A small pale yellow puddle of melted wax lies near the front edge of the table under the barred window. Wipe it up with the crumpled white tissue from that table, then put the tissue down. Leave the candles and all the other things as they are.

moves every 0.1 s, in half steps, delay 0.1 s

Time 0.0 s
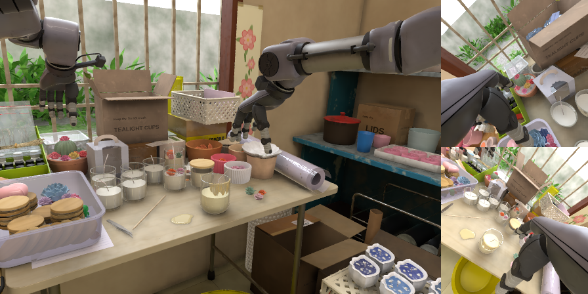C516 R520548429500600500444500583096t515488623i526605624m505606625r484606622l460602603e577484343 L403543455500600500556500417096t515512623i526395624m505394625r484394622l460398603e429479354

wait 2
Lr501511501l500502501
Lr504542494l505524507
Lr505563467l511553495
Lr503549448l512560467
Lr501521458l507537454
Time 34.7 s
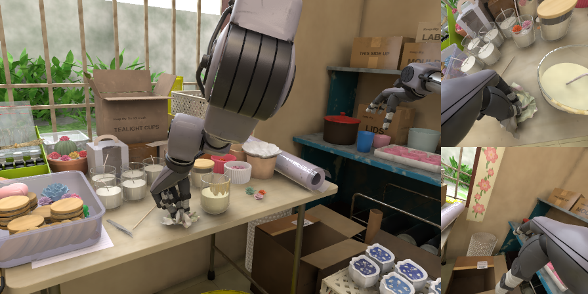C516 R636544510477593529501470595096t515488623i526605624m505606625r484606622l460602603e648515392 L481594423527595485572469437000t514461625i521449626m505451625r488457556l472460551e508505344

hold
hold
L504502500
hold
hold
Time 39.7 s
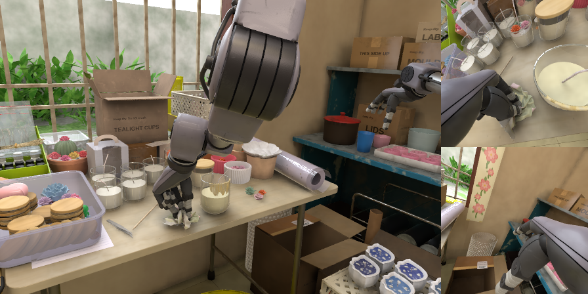C516 R636544510477593529501470595096t515488623i526605624m505606625r484606622l460602603e648515392 L482594423528595485572469437000t514461625i521449626m505451625r488457556l472460551e509505344

hold
hold
L502502500
hold
hold
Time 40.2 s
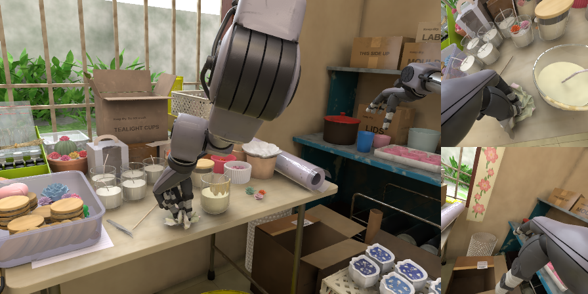C516 R636544510477593529501470595096t515488623i526605624m505606625r484606622l460602603e648515392 L482594423528595485572469437000t514461625i521449626m505451625r488457556l472460551e509505344

L504502498
hold
hold
hold
hold
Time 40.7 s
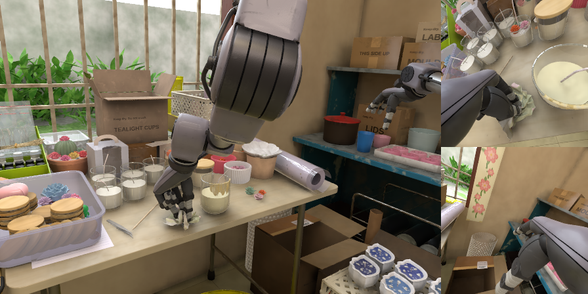C516 R636544510477593529501470595096t515488623i526605624m505606625r484606622l460602603e648515392 L483594423527595485572469437000t514461625i521449626m505451625r488457556l472460551e510505344

hold
hold
hold
hold
L502502500
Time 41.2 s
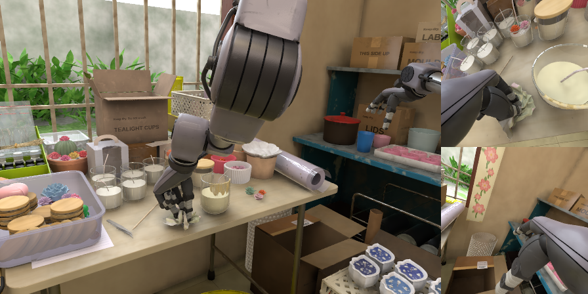C516 R636544510477593529501470595096t515488623i526605624m505606625r484606622l460602603e648515392 L483594423528595485572469437000t514461625i521449626m505451625r488457556l472460551e510505344

hold
hold
hold
hold
L504502500
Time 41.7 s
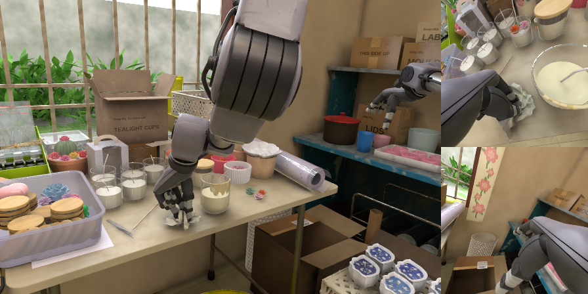C516 R636544510477593529501470595096t515488623i526605624m505606625r484606622l460602603e648515392 L483594423527595485572469437000t514461625i521449626m505451625r488457556l472460551e510505344

hold
hold
hold
hold
L502504498
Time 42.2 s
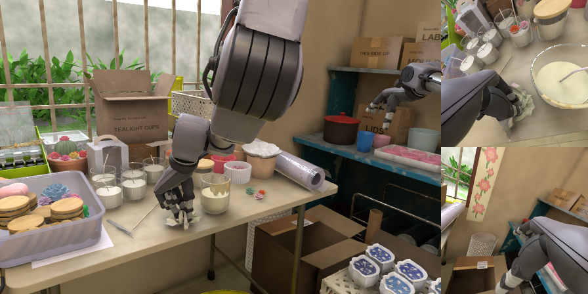C516 R636544510477593529501470595096t515488623i526605624m505606625r484606622l460602603e648515392 L483594423527595485572469437000t514461625i521449626m505451625r488457556l472460551e510505344

hold
Li499511496
hold
hold
Lt503478492
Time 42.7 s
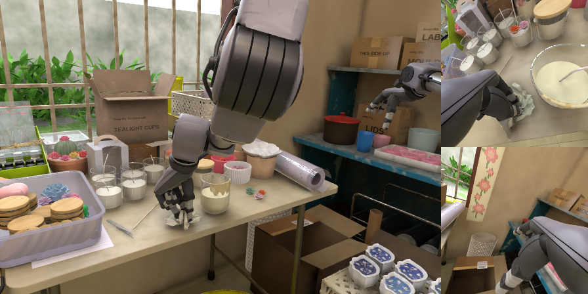C516 R636544510477593529501470595096t515488623i526605624m505606625r484606622l460602603e648515392 L483594423527595485572469437000t514461625i521450626m505451625r488457556l472460551e510505344

L504502498
hold
hold
hold
hold
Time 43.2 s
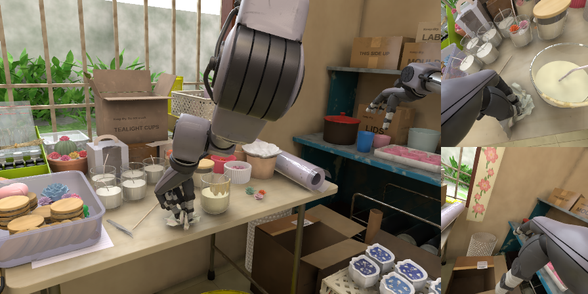C516 R636544510477593529501470595096t515488623i526605624m505606625r484606622l460602603e648515392 L483594423527595485572469437000t514461625i521450626m505451625r488457556l472460551e510505344

hold
hold
hold
hold
hold
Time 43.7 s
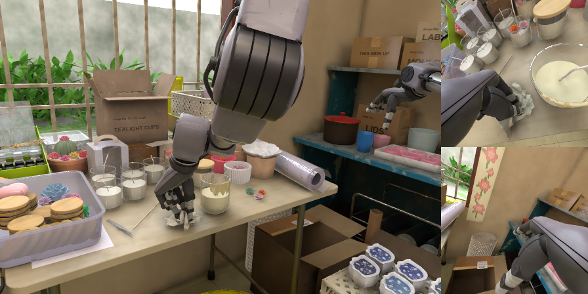C516 R636544510477593529501470595096t515488623i526605624m505606625r484606622l460602603e648515392 L483594423527595485572469437000t514461625i521450626m505451625r488457556l472460551e510505344

L502504500
hold
hold
hold
hold
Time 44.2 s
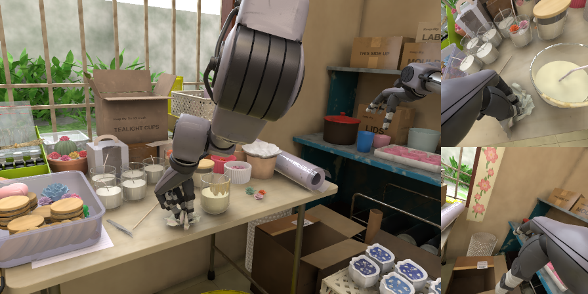C516 R636544510477593529501470595096t515488623i526605624m505606625r484606622l460602603e648515392 L483594423527595485572469437000t514461625i521450625m505451625r488457556l472460551e510505344

hold
L504504500
hold
L504504500500500498500
hold
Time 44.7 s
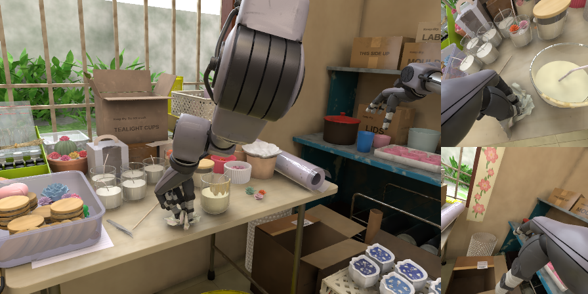C516 R635544510477593529501470595096t515488623i526605624m505606625r484606622l460602603e648515392 L483594423527595485572469437000t514461625i521450625m505451625r488457556l472460551e510505344

hold
hold
hold
hold
hold
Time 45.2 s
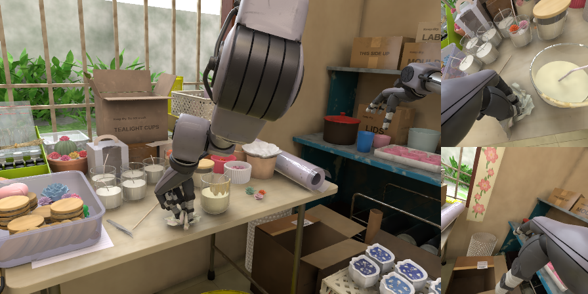C516 R635544510477593529501470595096t515488623i526605624m505606625r484606622l460602603e648515392 L483594423528595485571469437000t514461625i521450625m505451625r488457556l472460551e510505344

hold
L504504500
hold
hold
hold
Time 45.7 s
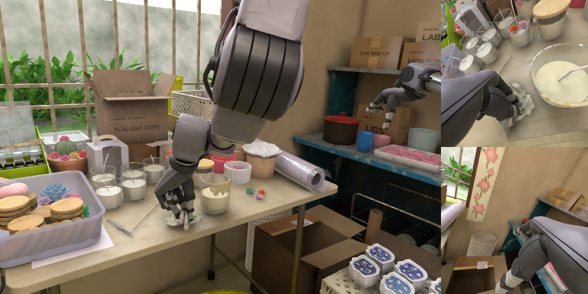C516 R635544510477593529501470595096t515488623i526605624m505606625r484606622l460602603e648515392 L483594423528595485571469437000t514461625i521450625m505451625r488457556l472460551e510505344

hold
L506504500
hold
hold
hold
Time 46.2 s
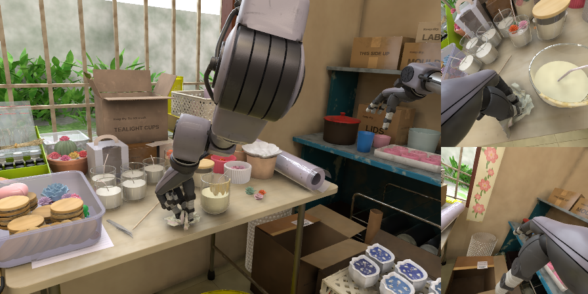C516 R636544510477593529501470595096t515488623i526605624m505606625r484606622l460602603e648515392 L484594423528595485571469437000t514461625i521450625m505451625r488457556l472460551e510505344

hold
hold
hold
hold
hold
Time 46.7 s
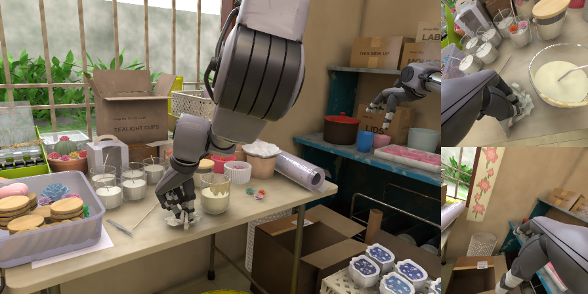C516 R636544510477593529501470595096t515488623i526605624m505606625r484606622l460602603e648515392 L484594423528595485571469437000t514461625i521450625m505451625r488457556l472460551e510505344

hold
hold
hold
hold
L506504500
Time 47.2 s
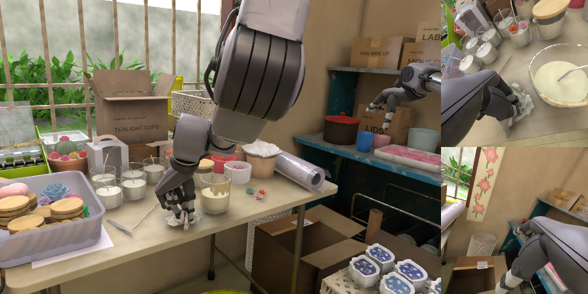C516 R636544510477593529501470595096t515488623i526605624m505606625r484606622l460602603e648515392 L484594423528595485571469437000t514461625i521450625m505451625r488457556l472460551e510505344

hold
hold
hold
hold
hold
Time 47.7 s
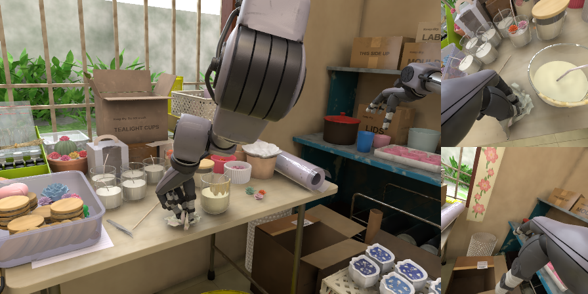C516 R636544510477593529501470595096t515488623i526605624m505606625r484606622l460602603e648515392 L484594423528595485571469437000t514461625i521450625m505451625r488457556l472460551e511505344

hold
hold
hold
hold
hold
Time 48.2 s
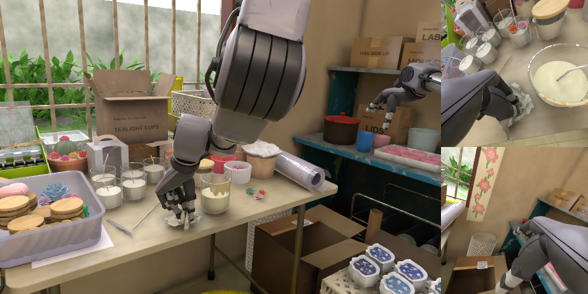C516 R635544510477593529501470595096t515488623i526605624m505606625r484606622l460602603e648515392 L484594423528595485571469437000t514461625i521450625m505451625r488457556l472460551e511505344

L504502500
hold
hold
L502500500
hold
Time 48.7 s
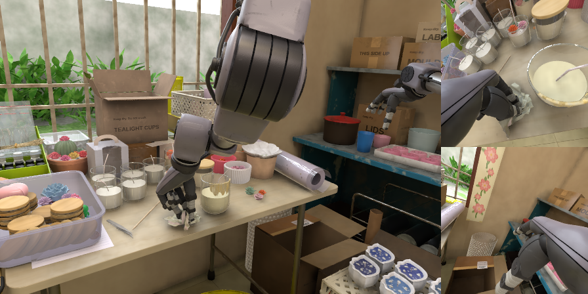C516 R636544510477593529501470595096t515488623i526605624m505606625r484606622l460602603e648515392 L484594423528595485571469437000t514461625i521450625m505451625r488457556l472460551e511505344

hold
hold
hold
hold
L498500500
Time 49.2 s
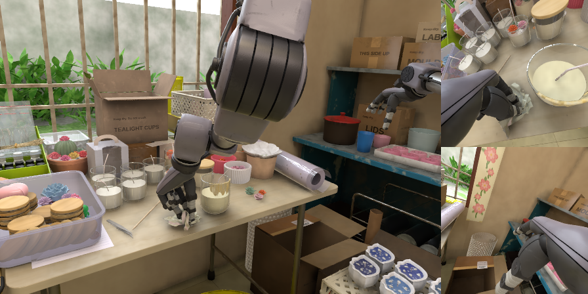C516 R636544510477593529501470595096t515488623i526605624m505606625r484606622l460602603e648515392 L484594423528595485571469437000t514461625i521450626m505451625r488457556l472460551e511505344

hold
hold
hold
hold
hold
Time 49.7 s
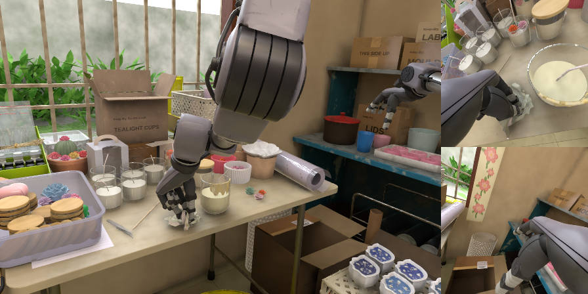C516 R636544510477593529501470595096t515488623i526605624m505606625r484606622l460602603e648515392 L484594423528595485571469437000t514461625i521450626m505451625r488457556l472460551e511505344

hold
hold
hold
hold
hold
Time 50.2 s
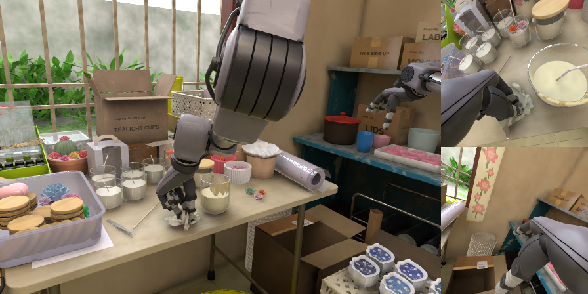C516 R636544510477593529501470595096t515488623i526605624m505606625r484606622l460602603e648515392 L484594423528595485571469437000t514461625i521450626m505451625r488457556l472460551e511505344

hold
hold
hold
L498502500
hold
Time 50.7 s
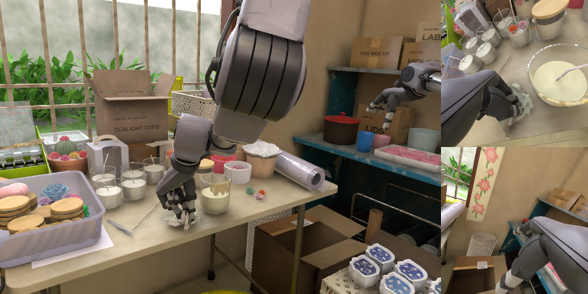C516 R636544510477593529501470595096t515488623i526605624m505606625r484606622l460602603e648515392 L484594423528595485571469437000t514461625i521450625m505451625r488457556l472460551e511505344

hold
hold
hold
hold
hold
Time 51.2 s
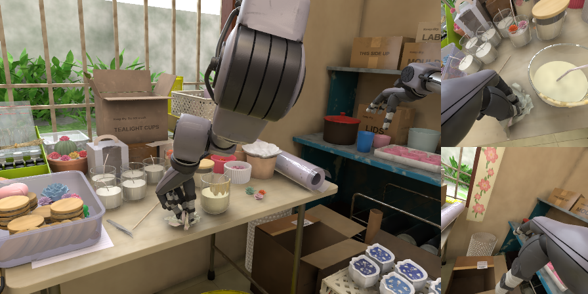C516 R636544510477593529501470595096t515488623i526605624m505606625r484606622l460602603e648515392 L484594423528595485571469437000t514461625i521450625m505451625r488457556l472460551e510505344

hold
hold
hold
hold
hold
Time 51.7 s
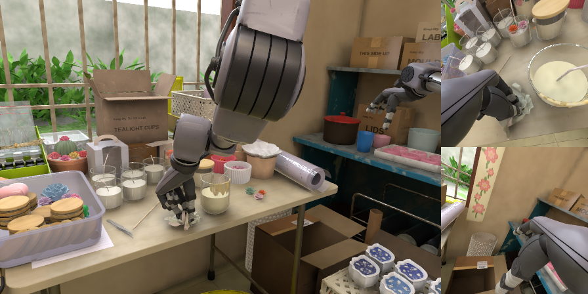C516 R636544510477593529501470595096t515488623i526605624m505606625r484606622l460602603e648515392 L484594423528595485571469437000t514461625i521450625m505451625r488457556l472460551e510505344

hold
hold
hold
hold
hold
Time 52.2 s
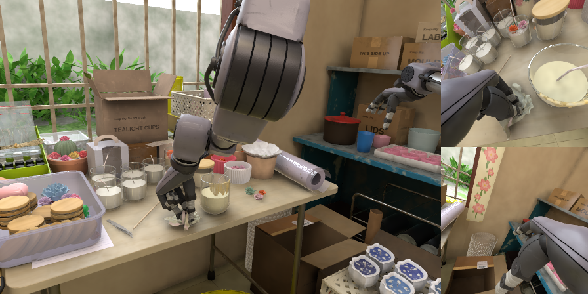C516 R636544510477593529501470595096t515488623i526605624m505606625r484606622l460602603e648515392 L484594423528595485571469437000t514461625i521450625m505451625r488457556l472460551e510505344

hold
L498502500
hold
hold
hold
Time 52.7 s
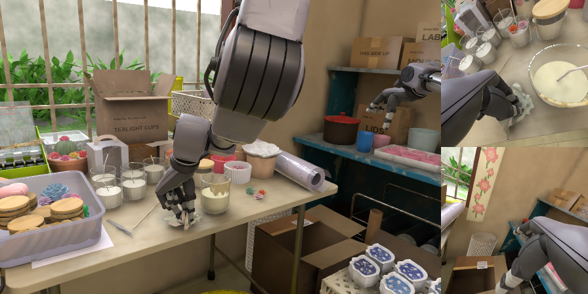C516 R636544510477593529501470595096t515488623i526605624m505606625r484606622l460602603e648515392 L484594423528595485571469437000t514461625i521450625m505451625r488457556l472460551e510505344

hold
hold
hold
hold
L498502498
